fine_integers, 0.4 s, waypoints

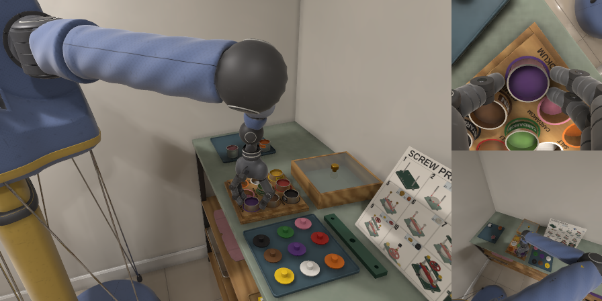R 515 -487 53, -1 1 -100, -35 94 1, 57, tips 0 -41 177, 15 39 178, -15 39 178. Camera -100 -1162 749, 53 70 -47, 77 -63 -6
51544,-48702,5321,5526,-30855,-179,5716,0,-4068,17665,1517,3910,17822,-1517,3886,17810

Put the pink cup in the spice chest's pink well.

52729,-46885,9773,5526,-30856,-179,5771,0,-4060,17669,1517,3951,17828,-1517,3859,17810
